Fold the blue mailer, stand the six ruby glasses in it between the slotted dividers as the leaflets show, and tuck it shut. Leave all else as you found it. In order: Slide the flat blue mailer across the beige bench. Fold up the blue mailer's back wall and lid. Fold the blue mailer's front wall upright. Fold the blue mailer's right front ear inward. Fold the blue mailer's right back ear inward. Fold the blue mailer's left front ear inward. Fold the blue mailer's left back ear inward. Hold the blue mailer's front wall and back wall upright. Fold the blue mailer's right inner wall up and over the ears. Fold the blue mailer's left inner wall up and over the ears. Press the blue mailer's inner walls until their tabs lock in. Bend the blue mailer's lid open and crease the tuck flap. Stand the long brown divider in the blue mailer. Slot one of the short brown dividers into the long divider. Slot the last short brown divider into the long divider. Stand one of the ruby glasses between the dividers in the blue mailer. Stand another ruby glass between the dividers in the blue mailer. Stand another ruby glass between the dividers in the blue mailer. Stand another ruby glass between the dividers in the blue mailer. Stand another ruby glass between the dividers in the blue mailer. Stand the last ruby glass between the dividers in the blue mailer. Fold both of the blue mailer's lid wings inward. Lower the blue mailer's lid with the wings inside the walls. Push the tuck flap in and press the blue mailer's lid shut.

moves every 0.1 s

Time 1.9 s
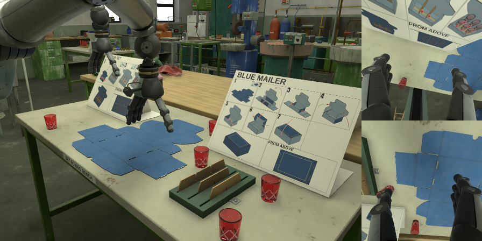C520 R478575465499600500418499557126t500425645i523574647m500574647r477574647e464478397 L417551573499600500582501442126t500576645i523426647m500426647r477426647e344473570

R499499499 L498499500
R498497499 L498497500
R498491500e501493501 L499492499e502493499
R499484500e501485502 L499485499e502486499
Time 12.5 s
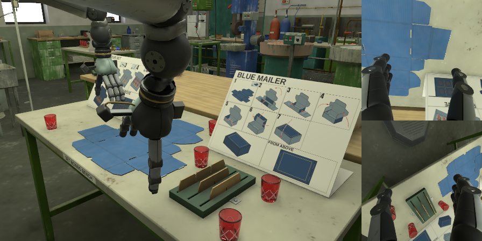C520 R482565387474589537466456583126t500425645i523574647m500574647r477574647e462480298 L430566525500600500431500572126t500576645i523426647m500426647r477426647e362467511

R488522549509505512500e514542525
R485521555508504512500e515540532
R482518559507502512500e516537539
R479517563506500511500e516532545
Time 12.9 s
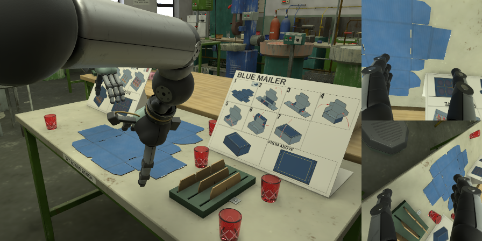C520 R475574412459578547480442579126t500425645i523574647m500574647r477574647e469497312 L430566525500600500431500572126t500576645i523426647m500426647r477426647e362467511

R477513565504499509500e517525551
R475509564503497508500e516518555
R475506563501495506500e515510560
R475504561500494503500e513504563
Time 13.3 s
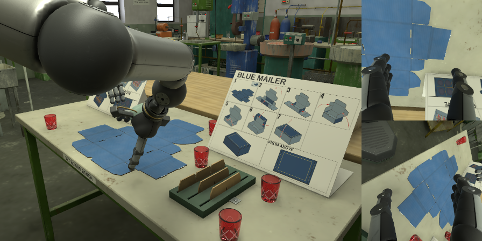C520 R464578441448572547482438576126t500425645i523574647m500574647r477574647e476506335 L430567525500600500431500572126t500576645i523426647m500426647r477426647e362467511

R475502559498493500500e510497565
R479501551496493498500e507489564
R483499545495492495500e504482563
R489499536494491491500e500477559
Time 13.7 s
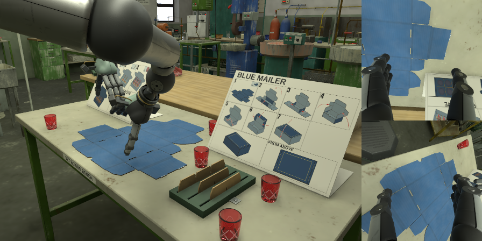C520 R456579462446577535470443577126t500425645i523574647m500574647r477574647e479501363 L430567525500600500431500572126t500576645i523426647m500426647r477426647e362467511

R495498527494491488500e498473554
R503497520493491486500e494470549
R510496514492492485500e492469547
R516494509492492483500e490469541
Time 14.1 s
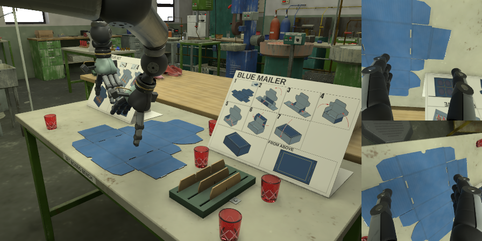C520 R459579470460590520449461577126t500425645i523574647m500574647r477574647e477488384 L430567525500600500431500572126t500576645i523426647m500426647r477426647e362467511

R522491505492493483500e488470536
R525488502492494483500e486470532
R526485501493495484500e487474528
R525484500494496485500e487478523
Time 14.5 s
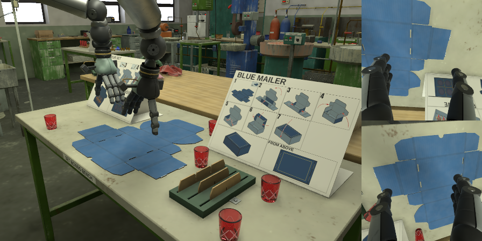C520 R471574471482598507435483574126t500425645i523574647m500574647r477574647e472476396 L430567525500600500431500572126t500576645i523426647m500426647r477426647e362467511

R523484500495496487500e488480520
R520485500496497489500e489483516
R516486500497498491500e490488514
R512489499497499493500e492492511
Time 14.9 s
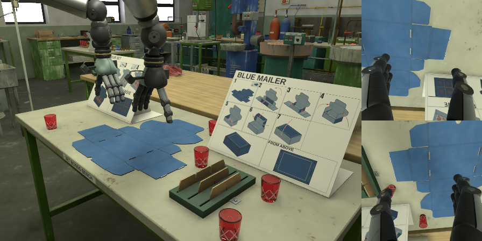C520 R481568472497600501431497572126t500425645i523574647m500574647r477574647e469468402 L430566525500600500431500572126t500576645i523426647m500426647r477426647e361467511

R506493499e494494508
R502498498499500498500e496501506
R500498499500500499500e497503505
Re498501503
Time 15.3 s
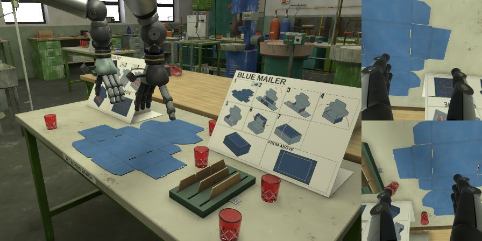C520 R482567472500600500431500572126t500425645i523574647m500574647r477574647e467466403 L430567525500600500431500572126t500576645i523426647m500426647r477426647e362467511

hold
R498500499 L499500499
R498510499 L499509499
R499523499 L499522499
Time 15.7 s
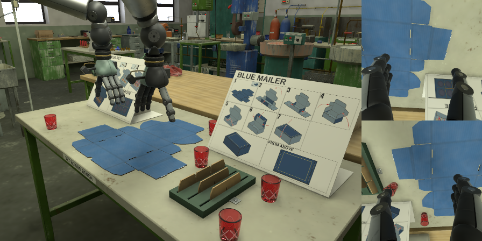C520 R482570471500600500431500572126t500425645i523574647m500574647r477574647e467466403 L430569525500600500431500572126t500576645i523426647m500426647r477426647e362468511

R500538499 L499537499
R500547499 L499548500
R500544499 L498545499
R499534499 L498534499
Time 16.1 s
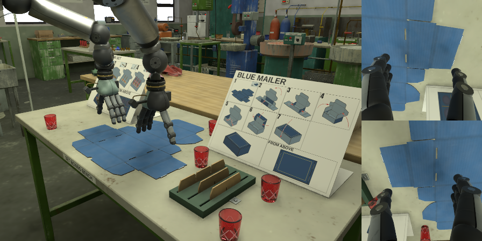C520 R482589472500600500431500572126t500425645i523574647m500574647r477574647e465479407 L430588525499600500431500572126t500576645i523426647m500426647r477426647e365480510

R499519498 L499518499
hold
R499499499
hold
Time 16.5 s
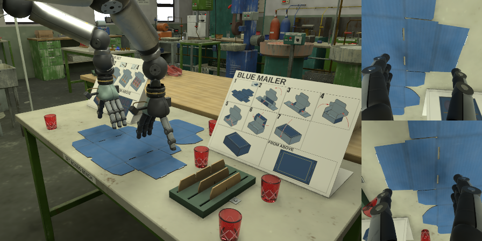C520 R482592471500600500431500572126t500425645i523574647m500574647r477574647e465482407 L430591525500600500431500572126t500576645i523426647m500426647r477426647e366483509

R499500499 L499500499
R499510499 L499510499
R499521499 L499522499
R499527499 L498527499e511519489
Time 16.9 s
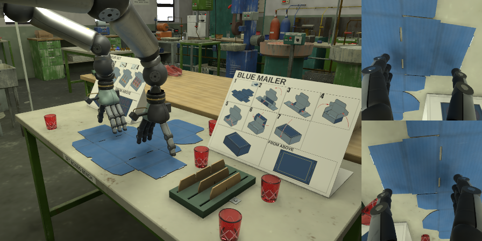C520 R482598472500600500431500572126t500425645i523574647m500574647r477574647e463486409 L430598525500600500431500572126t500576645i523426647m500426647r477426647e367487507

R499525499 L499526499
R499518499 L499518499
R499510498 L499510498
R499505499 L498510499
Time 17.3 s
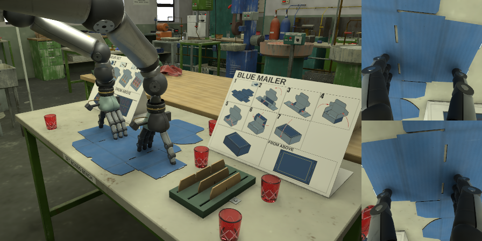C520 R482604471500600500431500572126t500424645i523574647m500574647r477574647e460492411 L430603525501600500431501572126t500577644i523426646m500426646r477426646e369491505

hold
hold
R495504493 L493509493t500498501
R489504487 L488508486
